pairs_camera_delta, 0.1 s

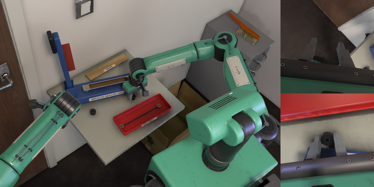R -35 15 1479, -12 58 81, -79 44 -43, 27. L -345 125 1151, -52 42 74, 24 -76 60, 46. Base. Camera 1216, 12 -58 -80

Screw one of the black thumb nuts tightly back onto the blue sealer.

R: position x=+2 y=-8 z=-11 grip=-27 | base forward=+0 left=+0 turn_left=+0.0
